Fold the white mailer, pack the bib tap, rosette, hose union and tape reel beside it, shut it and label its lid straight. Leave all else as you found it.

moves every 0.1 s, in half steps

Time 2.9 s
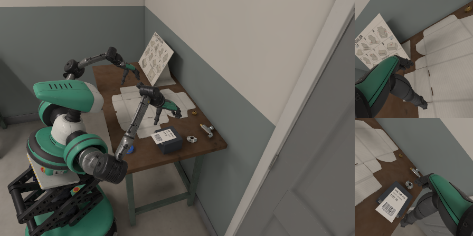C539 R499672461500600501577499564096t515488623i521606624m504606625r487607622l472604602e452672381 L440685567500600501423500436096t515512623i521394624m504394625r487393622l472396602e351678578

hold
R499494498 L499494498
R496484497e495486496 L496484497e507500501
R494472496502500499500e490470494 L495470496502500499500e510494502
R494460496e486452489 L495458496e508482498
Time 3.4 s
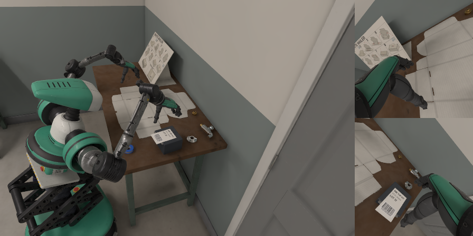C539 R499669460501600501577499564096t515488623i521606624m504606625r487607622l472604602e451670381 L440682567500600501423501436096t515512623i521394624m504394625r487393622l472396602e352677578

R495454496e486442489 L495454496e506472495
R498444496e485432492 L497444499e504462491
R499440498499500498500e482428496 L497440499500500500500e505460488
R498446501e484434495 L500446500e503460487
R498454501e486438494 L500454500e499460489
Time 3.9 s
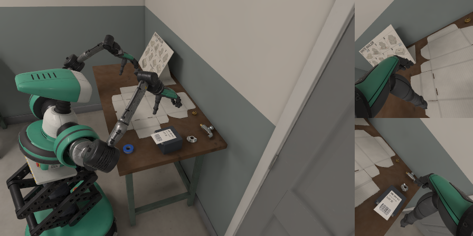C539 R498654460501600501577498564096t515488623i521606624m504606625r487607622l472604602e446653380 L439667566501600501423501436096t515512623i521394624m504394625r487393622l472396602e354668575

R500456500e487442493 L500458500e496460488
R502458499e487442493 L500458500e496462488
R500456500e487442493 L500458500e496460488
R500456500e488442495 L500456500e496458488
R500456500e488444495 L500456500e496460488
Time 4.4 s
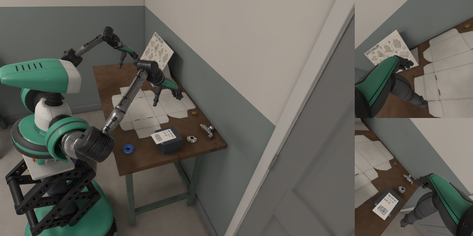C539 R498644460501600501577498564096t515488623i521606624m504606625r487607622l472604602e443638378 L439657566501600501423501436096t515512623i521394624m504394625r487393622l472396602e353657572

R500458500e489444497 L502456499e499462489
R500458500e489444497 L503458501e499462489
R500458500e490444498 L500458500e498462487
R500460500e492448497 L500460500e497464490
R501460502e493448499 L500460500e499464489
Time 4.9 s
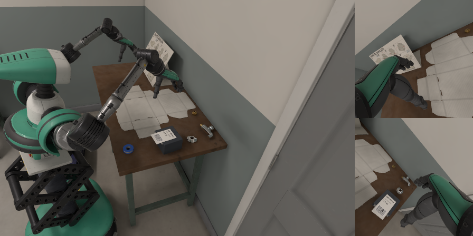C539 R498632460501600501577498564096t515488623i521606624m504606625r487607622l472604602e441624378 L439645566501600501423501436096t515512623i521394624m504394625r487393622l472396602e353647569

R503458501e493448499 L501460502e499464489
R503456501e493446499 L501458502e501464488
R500456500e493446499 L501458502e501462488
R501458502500500500500e494446501 L502458499e503462487
R501460502e495448503 L501460502e504466487
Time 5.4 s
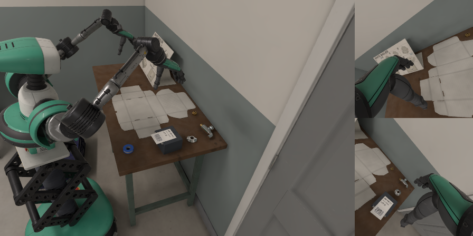C539 R498621460501600501577498564096t515488623i521606624m504606625r487607622l472604602e439610378 L440635566501600501423501436096t515512623i521394624m504394625r487393622l472396602e353638566

R503460501e496450502 L503460501e507468487
R503466501e497454499 L503468501e505472488
R503474501500500500500e499460498 L501476502498500501500e504478491
R501486502e502476499 L501488502e508494494
R501496502 L501496502e507506496
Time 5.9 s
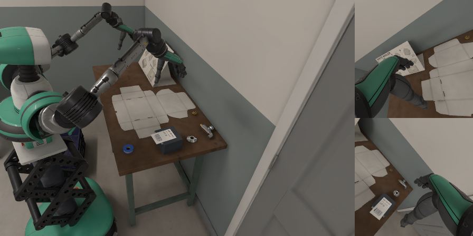C539 R499615460501600501577499564096t515488623i521606624m504606625r487607622l472604602e438600378 L440629567500600500423500436096t515512623i521394624m504394625r487393622l472396602e355632564

hold
R500498500501500502500
hold
R497496499500500500500
hold
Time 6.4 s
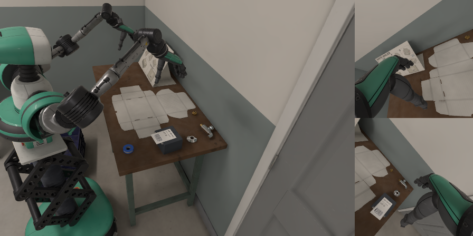C539 R499615461500600501577499564096t515488623i521606624m504606625r487607622l472604602e439600378 L440629567500600500423500436096t515512623i521394624m504394625r487393622l472396602e355633563

B500501493
L500498500 B501503480
B502506463
B504508447
B505510435
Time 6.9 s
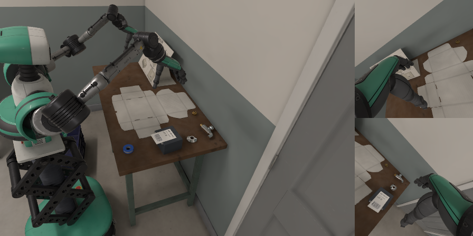C539 R498615446501600501584499555096t515488623i521606624m504606625r487607622l472604602e431600372 L452629559500600500416500445096t515512623i521394624m504394625r487393622l472396602e365633565

B505511428
B505512426
B505511427
B504510434
B503508445
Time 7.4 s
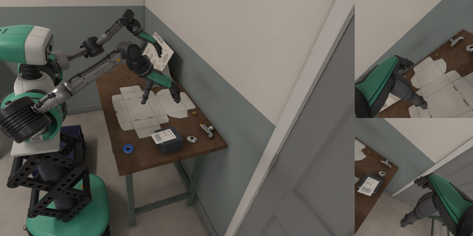C539 R492615416501600501594499533096t515488623i521606624m504606625r487607622l472604602e408600361 L474629537500600500405500467096t515512623i521394624m504394625r487393622l472396602e391633563

B502506460
B502504477
hold
hold
hold
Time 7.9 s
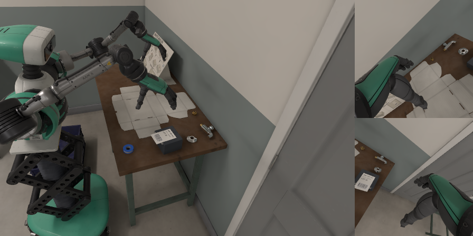C539 R489615410501600501596499527096t515488623i521606624m504606625r487607622l472604602e401600358 L479629531500600500404500473096t515512623i521394624m504394625r487393622l472396602e399633562

hold
hold
R499500498
R499500494502502499500
R500502482504504500500
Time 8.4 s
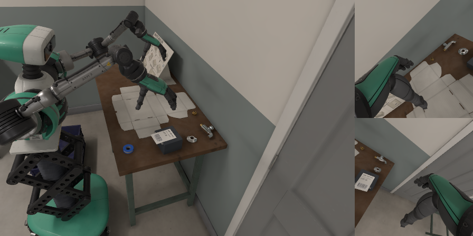C539 R489615409501600501596499527096t515488623i521606624m504606625r487607622l472604602e400600358 L478629531500600500404500473096t515512623i521394624m504394625r487393622l472396602e399633562

R499504467507508501500
R499510454510510502500
R498516443514512502500
R497522437517514502500
R497530434521516505500
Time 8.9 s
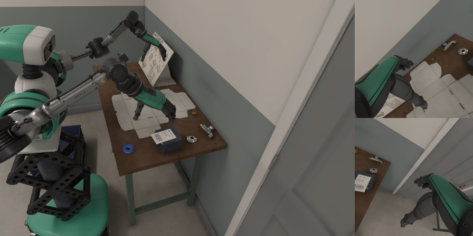C539 R489618398500599511598498518096t515488623i521606624m504606625r487607622l472604602e398608351 L478629531500600500404500473096t515512623i521394624m504394625r487393622l472396602e399633562

R496540435523516506500
R497550441526514507500
R498560452527512509500e496586466
R501568468530510510500e502592474
R504576487531508511500e511602483
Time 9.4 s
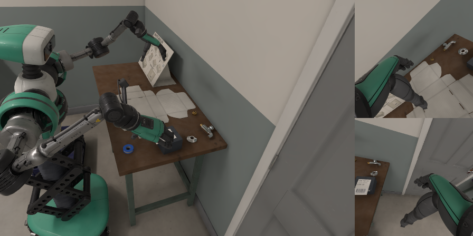C539 R488633385496593537600502505096t515488623i521606624m504606625r487607622l472604602e397629342 L478629531500600500404500473096t515512623i521394624m504394625r487393622l472396602e399633562

R510582506529504512500
R518588522524500512500e533606508
R525594536520498512500e545608522
R535600554514494513500e559608540
R539602572507490514500e566596554
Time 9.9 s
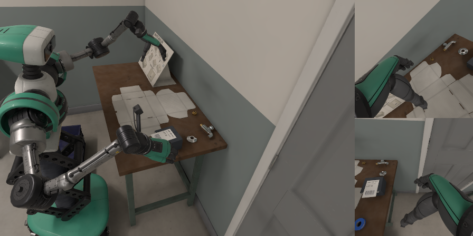C539 R494656393486583553599512508096t515488623i521606624m504606625r487607622l472604602e406657345 L478629531500600500404500473096t515512623i521394624m504394625r487393622l472396602e399633562

R540596594500486513500e571584569
R537584616494484510500e575570581
R532568636490482507500e576556591
R525550649486478503500e575540598
R515532656482476500500e571524603
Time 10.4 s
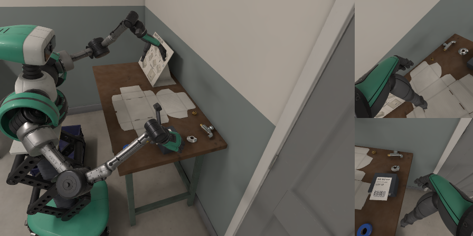C539 R502675425471585543595521523096t515488623i521606624m504606625r487607622l472604602e425673366 L479629531500600500404500473096t515512623i521394624m504394625r487393622l472396602e399633562

R504514657479476495500e563510605
R495502653479476490500e556500604
R488492643477476487500e547490600
R484490630475476486500e540484594
R482488613473476482500e531480587
